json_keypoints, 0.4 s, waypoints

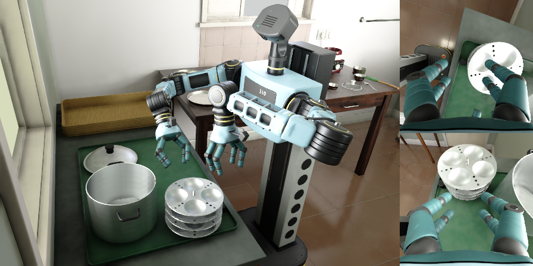R 485 73 155, 0 74 -68, 100 0 0, 50, tips 19 -33 131, 19 33 131, -19 33 131, -19 -33 131. L 387 230 209, -1 20 -98, 99 17 2, 64, tips 19 40 131, 19 -40 131, -19 -39 131, -19 39 131. Base. Camera 848 902 767, -41 -77 -49, -89 45 4
{"right": {"points": [485.0, -15.1, 236.2, 449.9, 73.1, 154.8, 520.1, 73.3, 155.1], "thumb": [18.6, -33.2, 131.3], "index": [18.6, 33.3, 131.2], "middle": [-18.6, 32.8, 130.9], "ring": [-18.6, -32.7, 131.1]}, "left": {"points": [388.9, 205.2, 326.1, 428.6, 236.6, 209.5, 346.0, 222.7, 207.7], "thumb": [18.6, 39.9, 130.7], "index": [18.6, -40.0, 131.3], "middle": [-18.6, -39.4, 131.2], "ring": [-18.6, 39.4, 130.7]}, "base": [0.0, 0.0, 0.000]}

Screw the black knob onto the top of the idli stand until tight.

{"right": {"points": [484.9, -14.9, 236.4, 449.9, 73.2, 155.0, 520.0, 73.4, 155.2], "thumb": [18.6, -33.3, 131.3], "index": [18.6, 32.1, 131.7], "middle": [-18.6, 32.3, 130.9], "ring": [-18.6, -32.3, 131.3]}, "left": {"points": [376.3, 201.8, 319.4, 397.1, 242.8, 200.8, 338.3, 182.6, 199.5], "thumb": [18.6, 40.1, 130.7], "index": [18.6, -40.3, 131.3], "middle": [-18.6, -39.6, 131.2], "ring": [-18.6, 39.8, 130.8]}, "base": [-0.1, 0.5, 0.000]}
